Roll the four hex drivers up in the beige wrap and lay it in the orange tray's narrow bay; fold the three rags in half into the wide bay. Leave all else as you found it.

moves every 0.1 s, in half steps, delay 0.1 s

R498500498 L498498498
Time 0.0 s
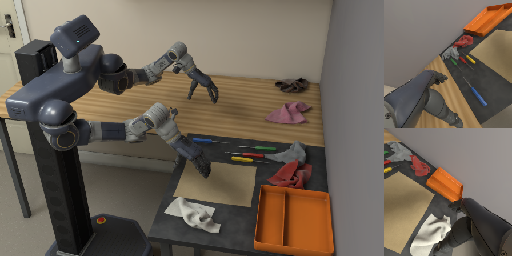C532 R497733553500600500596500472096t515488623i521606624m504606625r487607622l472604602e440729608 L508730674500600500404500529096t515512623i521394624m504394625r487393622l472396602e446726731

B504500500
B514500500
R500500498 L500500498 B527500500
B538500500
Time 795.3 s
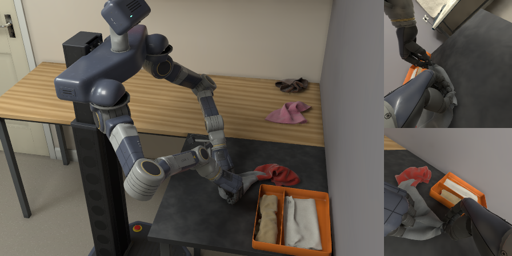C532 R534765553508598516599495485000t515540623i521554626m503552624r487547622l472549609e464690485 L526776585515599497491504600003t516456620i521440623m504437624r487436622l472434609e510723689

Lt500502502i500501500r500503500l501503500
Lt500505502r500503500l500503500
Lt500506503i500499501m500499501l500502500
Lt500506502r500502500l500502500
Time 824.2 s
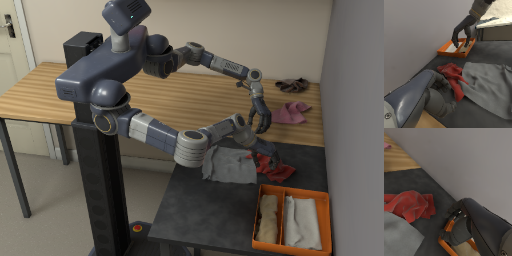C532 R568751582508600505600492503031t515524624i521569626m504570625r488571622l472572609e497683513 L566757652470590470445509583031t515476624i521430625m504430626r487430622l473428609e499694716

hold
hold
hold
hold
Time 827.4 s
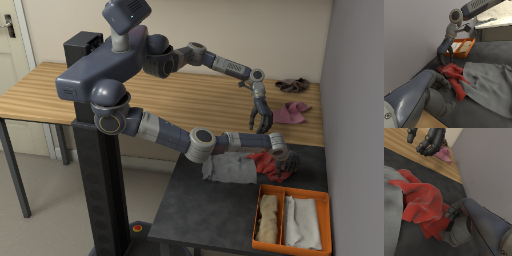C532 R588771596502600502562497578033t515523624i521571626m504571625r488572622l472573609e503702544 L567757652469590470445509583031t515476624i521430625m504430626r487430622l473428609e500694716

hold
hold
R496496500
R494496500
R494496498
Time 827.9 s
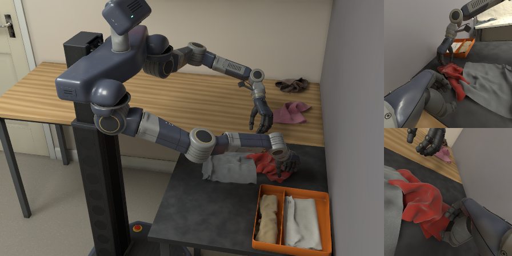C532 R588771596502600502562497578033t515523624i521571626m504571625r488572622l472573609e503702544 L567757652469590470445509583031t515476624i521430625m504430626r487430622l473428609e500694716

hold
hold
hold
R496504500
R496510500
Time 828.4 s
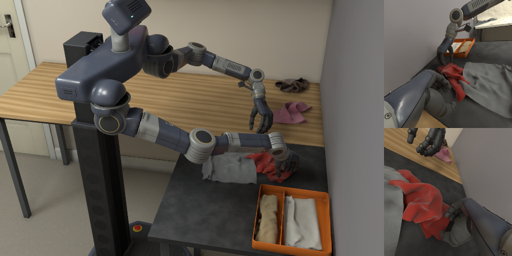C532 R588771596502600502562497578033t515523624i521571626m504571625r488572622l472573609e503702543 L567757652469590470445509583031t515476624i521430625m504430626r487430622l473428609e500694716

R496514500
R496514498
R496514498
R496512498
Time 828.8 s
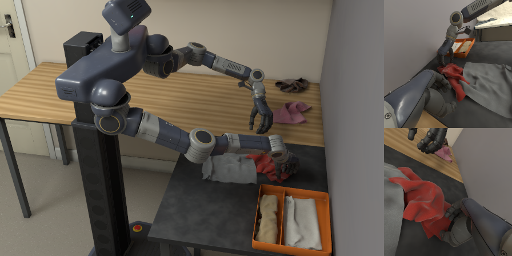C532 R588774596502600502562497578033t515523624i521571626m504571625r488572622l472573609e503704545 L567757652469590470445509583031t515476624i521430625m504430626r487430622l473428609e500694716

R494506500
hold
hold
Rt500503500i500495500m500496500r500495500l500495500
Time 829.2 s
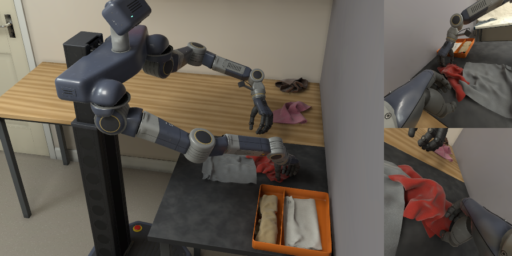C532 R588776595502600502562497578033t515523624i521570626m504571625r488572622l472573609e503705546 L566757652469590470445509583031t515476624i521430625m504430626r487430622l473428609e500694716

R496500500t500504500i500494500m500495500r500494500
Rt500504500i500494500m500495500r500494500l500495500
Rt500504500i500494499m500495500r500494500l500495500
Rt500503500i500494499m500495500r500494500l500495500
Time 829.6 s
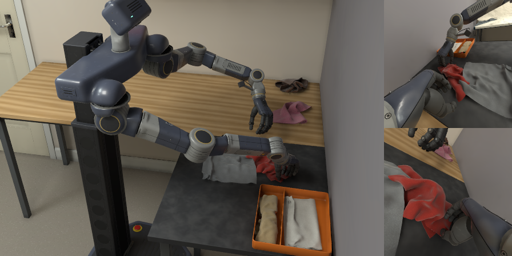C532 R588776596502600502562497578025t515526624i521565626m504566625r488566622l472568609e503705547 L566757652469590470445509583031t515476624i521430625m504430626r487430622l473428609e500694716

Rt500503500i500494500m500495500r500494500l500495500
Rt500504500m500495500r500494500l501495500
Rt500504500i500495500m500495500r500494499l501495500
Rt500504500i500494500m500495500r500494499l500495500
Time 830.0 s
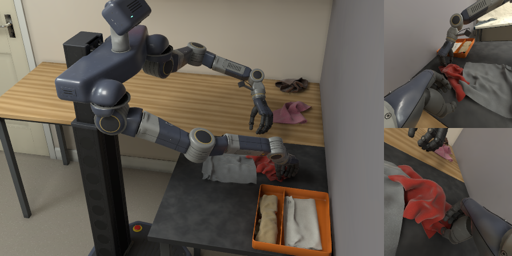C532 R588776596502600502562497578013t515530624i521558626m504559625r488557622l472561609e503705547 L566757652469590470445509583031t515476624i521430625m504430626r487430622l473428609e500694716

Rt500504500i500494500m500495500r500494500l500495500
Rt500504500i500494500m500495500l500495500
Rt500505500i500494499m500495500r500495500l500495500
Rt500505500i500494498m500495500r500496500l500495500
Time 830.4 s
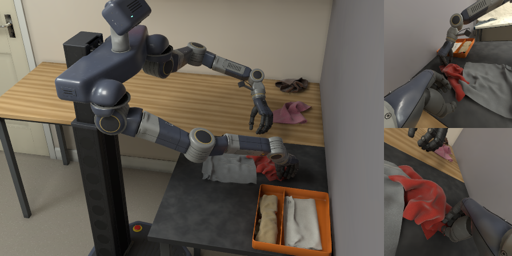C532 R588776596502600502562497578004t515534625i521552626m504553625r488551622l472555609e503705547 L566757652469590470445509583031t515476624i521430625m504430626r487430622l473428609e500694716

Rt500507500m500495500l500495500
Rt500504499i500498499m500499499
Rt500509497i500494498m500498498
Rt501513496i499491497m500497498
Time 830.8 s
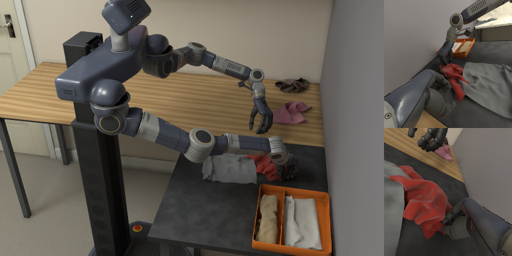C532 R588776596502600502562497578000t515535625i521551626m504550625r488547622l472549609e503704547 L566757652469590470445509583031t515476624i521430625m504430626r487430622l473428609e500694716

Rt501514496
hold
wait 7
R496504498
hold
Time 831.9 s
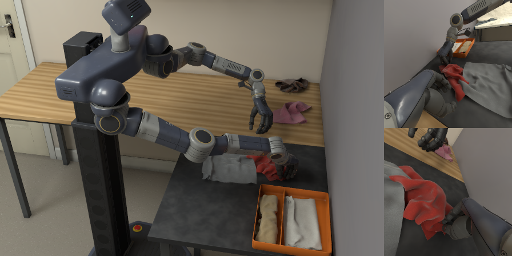C532 R588776596502600502562497578000t514537625i521550625m504549625r488547622l472549609e503704547 L566757652469590470445509583031t515476624i521430625m504430626r487430622l473428609e500694716

hold
hold
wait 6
R494488494
R493472489
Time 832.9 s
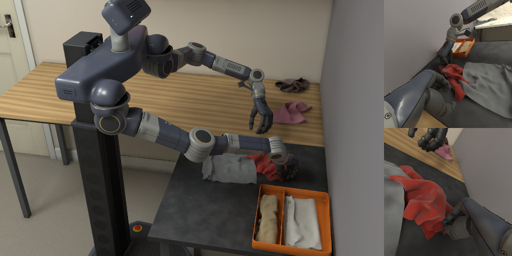C532 R588775596502600502562497578000t514538625i521549625m504549625r488547622l472549609e503704547 L566757652469590470445509583031t515476624i521430625m504430626r487430622l473428609e500694716

R493464489e503480466
R493462489
R493460491502502500500
R492460493
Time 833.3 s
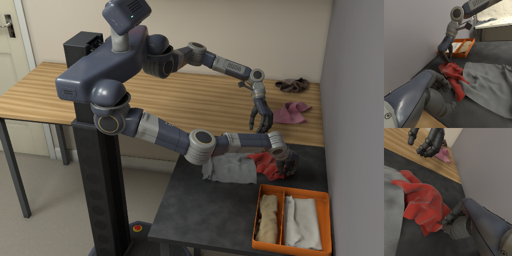C532 R587768594502600502563497578000t514538625i521549625m504549625r488547622l472549609e503701540 L567757652469590470445509583031t515476624i521430625m504430626r487430622l473428609e500694716

R494460494500502500500
R494462494500502500500
R494464496500502500500
R494462498500502498500
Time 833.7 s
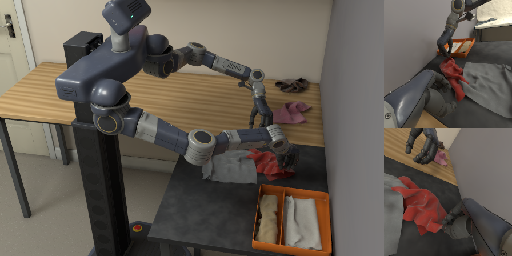C532 R587760593502600502564497577000t514538625i521549625m504549625r488547622l472549609e503697534 L567757652469590470445509583031t515476624i521430625m504430626r487430622l473428609e500694716

R492462499502504498500
R492462501502504500500
R490464501500504500500e501476488
R488464503500504500500e499474486
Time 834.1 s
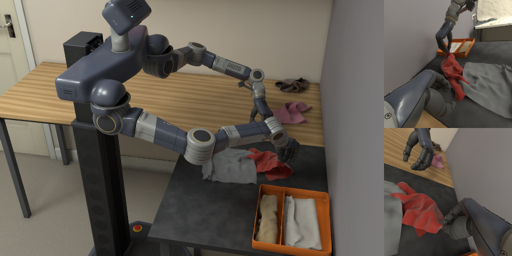C532 R586752593502600503566496575000t514538625i521549625m504549625r488547622l472549609e503694530 L566757652469590470445509583031t515476624i521430625m504430626r487430622l473428609e500694716

R488462503502506500500e499474486
R486462503502506500500
R482464505500506498500
R480464504500508498500
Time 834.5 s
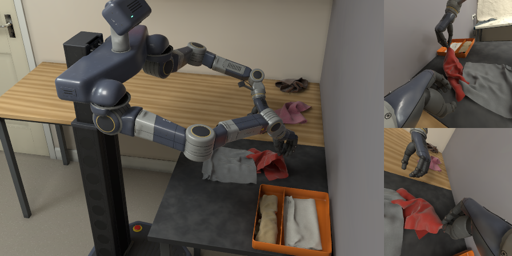C532 R584745594503600504569495573000t514538625i521549625m504549625r488547622l472549609e503688526 L567757652469590470445509583031t515476624i521430625m504430626r487430622l473428609e500694716

R479462508502508500500
R479462508502508500500
R477464510500508498500
R477464510500510498500
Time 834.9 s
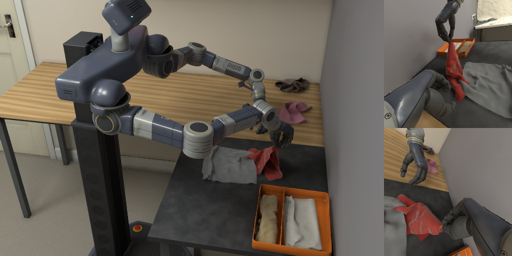C532 R579736596504600504574494568000t514538625i521549625m504549625r488547622l472549609e502682522 L567757652469590470445509583031t515476624i521430625m504430626r487430622l473428609e500694716

R477464510502510498500e498466494 Le502502498
R479466510502508500500
R485478507
R494492502500502500500
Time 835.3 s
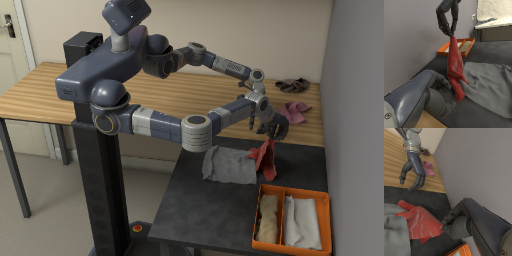C532 R575729598505600504578493562000t514538625i521549625m504549625r488547622l472549609e501675520 L566757652469590470445509583031t515476624i521430625m504430626r487430622l473428609e500694716

hold
hold
R496498500
hold
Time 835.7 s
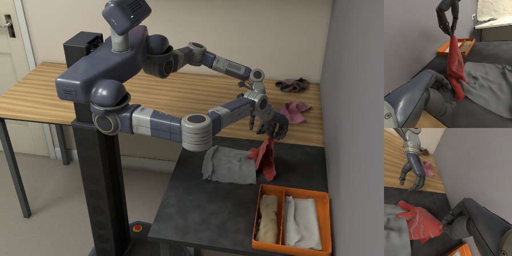C532 R575729598505600504578493562000t514538625i521549625m504549625r488547622l472549609e501674520 L567757652469590470445509583031t515476624i521430625m504430626r487430622l473428609e500694716

hold
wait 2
R501484508500490494500
R507468517501482490500
R506464521501480490500
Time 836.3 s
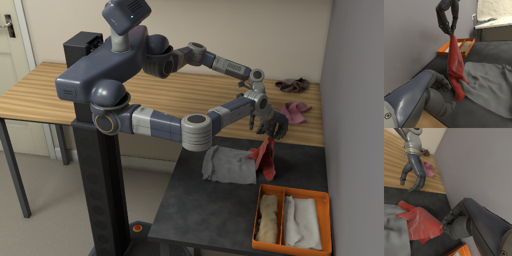C532 R575728599507600504576492564000t514538625i521549625m504549625r488547622l472549609e501674520 L567757652469590470445509583031t515476624i521430625m504430626r487430622l473428609e500694716

R506468521501480490500
R508474523503480492500
R510478521503482492500
R510484521503484492500
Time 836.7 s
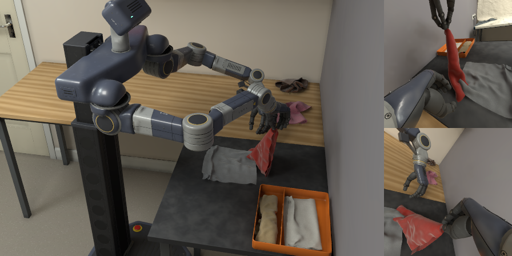C532 R578721604513599507565486575000t514538625i521549625m504549625r488547622l472549609e502676523 L566757652469590470445509583031t515476624i521430625m504430626r487430622l473428609e500694716

R510488521501486492500
R510492521501486492500
R510496521503486492500e510508525
R510500521503486492500
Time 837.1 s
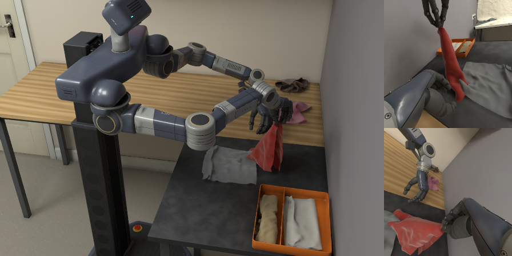C532 R581718609517598509556483581000t514538625i521549625m504549625r488547622l472549609e504678528 L567757652469590470445509583031t515476624i521430625m504430626r487430622l473428609e500694716

R512500521503486492500
R514502521502488494500
R514502521502488494500
R514502521502488494500
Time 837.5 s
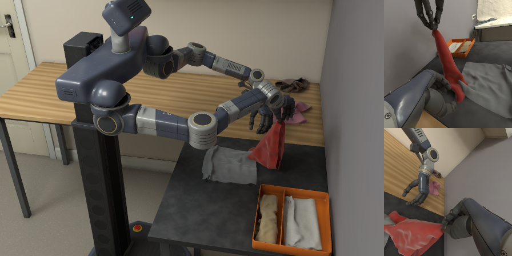C532 R585719615521597513545478587000t514538625i521549625m504549625r488547622l472549609e506681534 L567757652469590470445509583031t515476624i521430625m504430626r487430622l473428609e500694716

R514504521502490494500
R516504521502490494500
R518506521502490494500
R518510521504492496500
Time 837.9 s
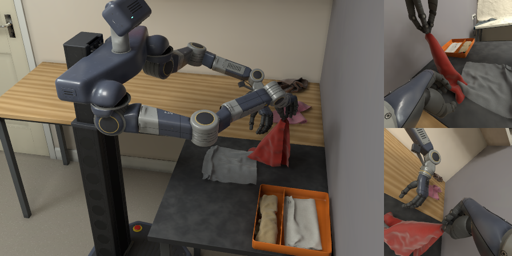C532 R589720620524596517536475590000t514538624i521549625m504549625r488547622l472549609e507684542 L567757652469590470445509583031t515476624i521430625m504430626r487430622l473428609e500694716

R514510521504494496500
R507506513
R500500502500498498500
hold
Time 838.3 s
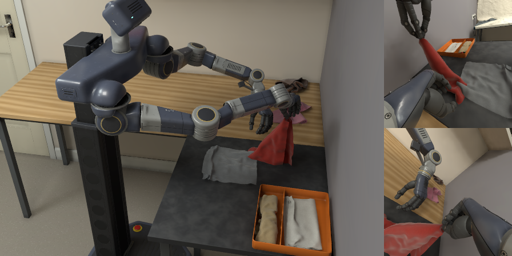C532 R593722625525595520531472591000t514538624i521549625m504549625r488547622l472549609e508685551 L567757652469590470445509583031t515476624i521430625m504430626r487430622l473428609e500694716

hold
hold
hold
hold
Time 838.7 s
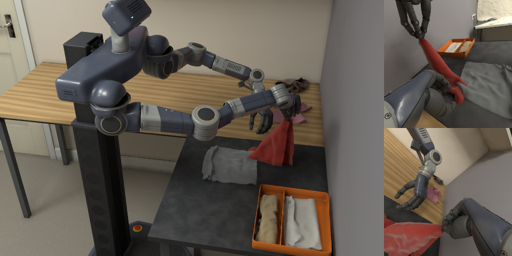C532 R593722624525595520530472591000t514538624i521549625m504549625r488547622l472549609e508685551 L566757652469590470445509583031t515476624i521430625m504430626r487430622l473428609e500694716

hold
hold
hold
hold
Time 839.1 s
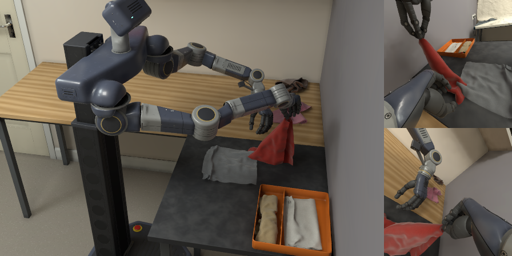C532 R593722624525595520530472591000t514538624i521549625m504549625r488547622l472549609e508685551 L567757652469590470445509583031t515476624i521430625m504430626r487430622l473428609e500694716

hold
hold
hold
hold
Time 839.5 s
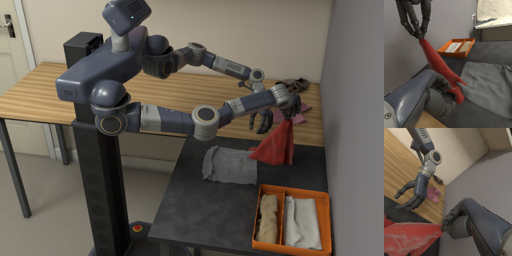C532 R593722624525595520530472591000t514538624i521549625m504549625r488547622l472549609e508685551 L567757652469590470445509583031t515476624i521430625m504430626r487430622l473428609e500694716

hold
hold
hold
hold
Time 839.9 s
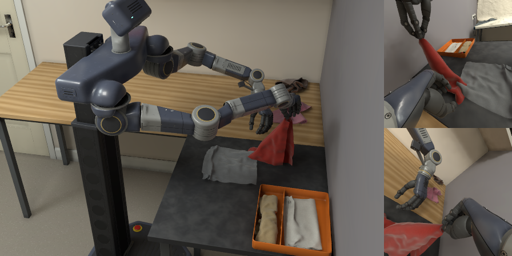C532 R593722624525595520530472591000t514538624i521549625m504549625r488547622l472549609e508685551 L567757652469590470445509583031t515476624i521430625m504430626r487430622l473428609e500694716

hold
hold
hold
hold
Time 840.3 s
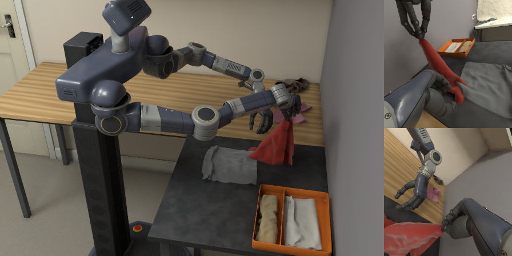C532 R593722624525595520530472591000t514538624i521549625m504549625r488547622l472549609e508685551 L567757652469590470445509583031t515476624i521430625m504430626r487430622l473428609e500694716

hold
hold
hold
hold
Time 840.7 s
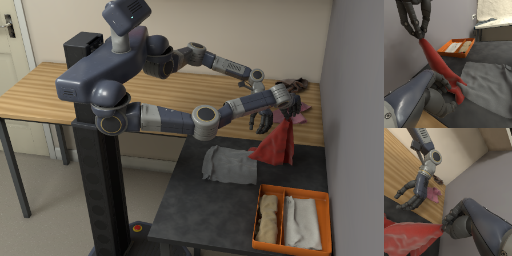C532 R593722624525595520530472591000t514538624i521549625m504549625r488547622l472549609e508685551 L567757652469590470445509583031t515476624i521430625m504430626r487430622l473428609e500694716

R498500500
R506512506502500496500
R515522511503500492500
R517528509503498490500
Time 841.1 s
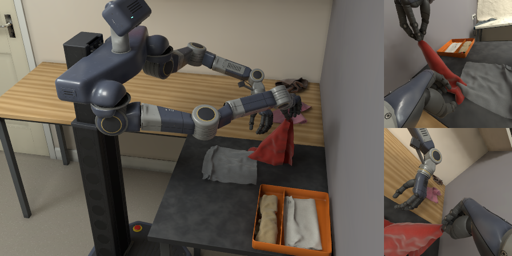C532 R594723625526594521530471591000t514538624i521549625m504549625r488547622l472549609e508686553 L566757652469590470445509583031t515476624i521430625m504430626r487430622l473428609e500694716

R514526507503498490500
R510522503502500494500
R504516498502500496500
R498512494
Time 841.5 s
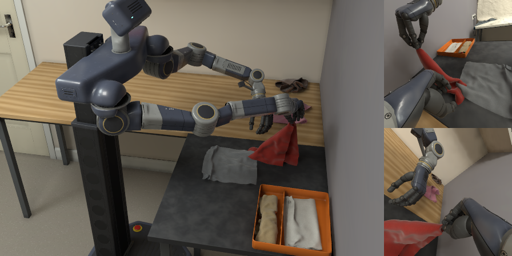C532 R599729627531592523527468591000t514538624i521549625m504549625r488547622l472549609e507688561 L567757652469590470445509583031t515476624i521430625m504430626r487430622l473428609e500694716

R495510486498500500500
R494506479498498502500
R492506471498498504500
R488504467498500506500
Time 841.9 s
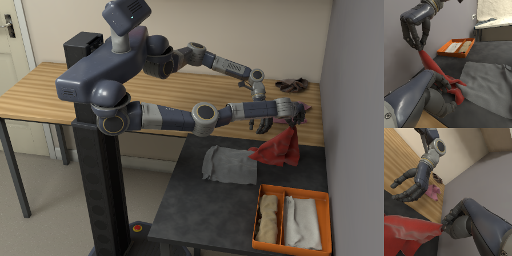C532 R599732624531592523527469591000t514538624i521549625m504549625r488547622l472549609e507689562 L567757652469590470445509583031t515476624i521430625m504430626r487430622l473428609e500694716

R485504463498500506500
R485504461498498504500
R485506459498498504500e502500468
R485506461500498506500
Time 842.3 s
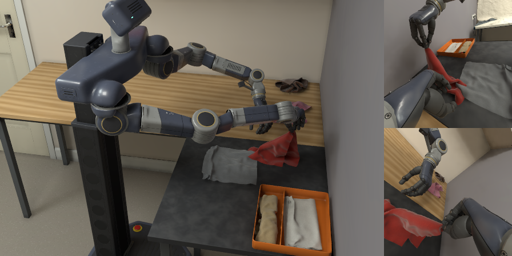C532 R597734616527594521527471592000t514538624i521549625m504549625r488547622l472549609e507691554 L567757652469590470445509583031t515476624i521430625m504430626r487430622l473428609e500694716

R485504463
R484506467500500504500
R486506467500500504500
R486506469502498504500
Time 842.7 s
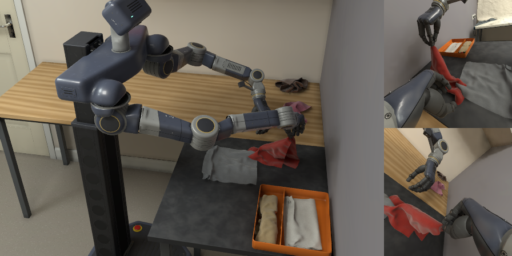C532 R595735609524595521528473592000t514538624i521549625m504549625r488547622l472549609e506692546 L567757652469590470445509583031t515476624i521430625m504430626r487430622l473428609e500694716

R486506469
R484508471
R484508469500498502500
R484508467502498504500
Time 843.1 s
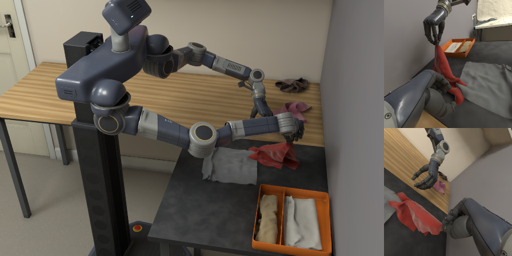C532 R592737602522595522527472592000t514538624i521549625m504549625r488547622l472549609e505694539 L567757652469590470445509583031t515476624i521430625m504430626r487430622l473428609e500694716

R484508469
R484510471500500502500
R484510471500500502500
R484510469502500502500
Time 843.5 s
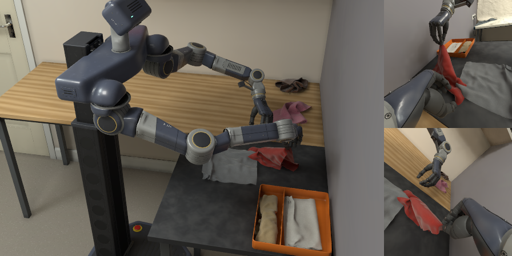C532 R590740596520595522527473592000t514538624i521549625m504549625r488547622l472549609e503697534 L567757652469590470445509583031t515476624i521430625m504430626r487430622l473428609e500694716

R484512469502500502500e492506479
R484516471e494504479
R484516471500502502500
R484516471
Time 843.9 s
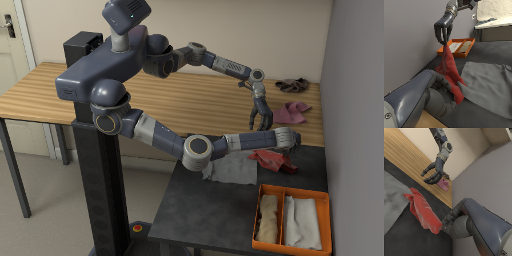C532 R587743589519595523528472592000t514538624i521549625m504549625r488547622l472549609e501699528 L567757652469590470445509583031t515476624i521430625m504430626r487430622l473428609e500694716

R484518473502502502500
R486520473502502504500
R486518475
R486518477500502502500
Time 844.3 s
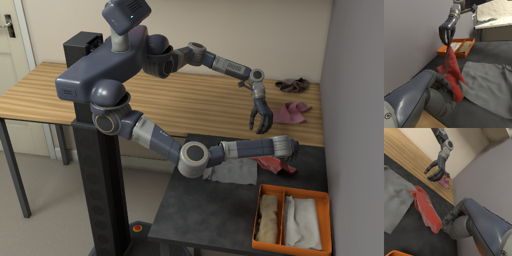C532 R584747583517596523530472591000t514538624i521549625m504549625r488547622l472549609e498702524 L566757652469590470445509583031t515476624i521430625m504430626r487430622l473428609e500694716

R486520479500504502500
R488520479502504502500
R489522481502504502500
R489522483500504504500
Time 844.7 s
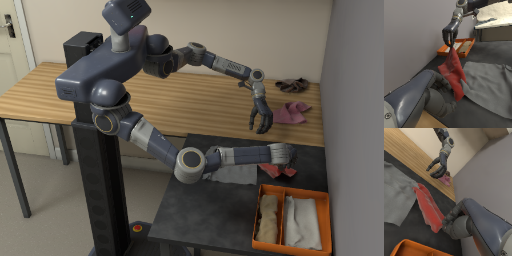C532 R582752579516596524533472590000t514538624i521549625m504549625r488547622l472549609e495705520 L566757652469590470445509583031t515476624i521430625m504430626r487430622l473428609e500694716

R489520485500504502500
R491512491
hold
R498498498500500500500
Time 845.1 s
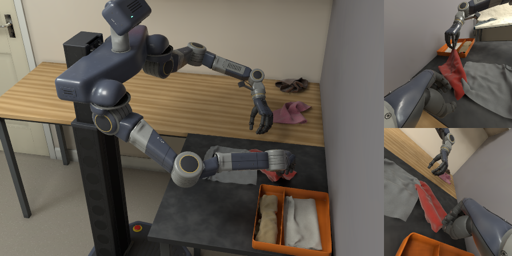C532 R581756576515596523535473590000t514538624i521549625m504549625r488547622l472549609e493708519 L567757652469590470445509583031t515476624i521430625m504430626r487430622l473428609e500694716

R498498498
hold
hold
R488498493500502500500 L505494486502500496500
R481498489500504500500 L516492475504500494500
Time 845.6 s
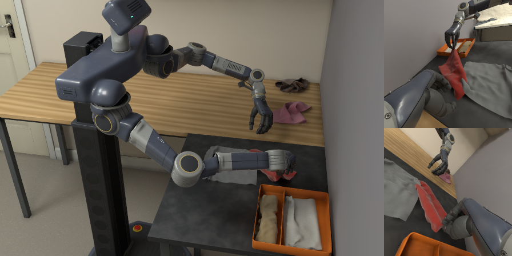C532 R581756576515596523535473590000t514538624i521549625m504549625r488547622l472549609e493708519 L567757652469590470445509583031t515476624i521430625m504430626r487430622l473428609e500694716

R477500486498504500500 L518492469507500492500
R477500486498504502500 L518494469507500490500
R477500488498504502500e484500477 L519496467507502490500
R477500490500504500500e484500477 L519496467507502492500
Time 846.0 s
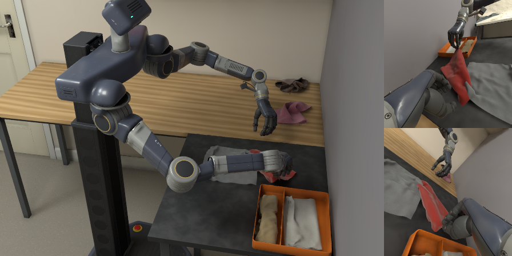C532 R577756574515596522538474589000t514538624i521549625m504549625r488547622l472549609e489709514 L571756647474593474446508584031t515476624i521430625m504430626r487430622l473428609e504693714

R477500490500504500500 L517496467507500492500
R477502490498506502500 L517496467505500490500e527488482
R477500492498506502500 L517498465505502490500
R477500492 L517498465507502490500
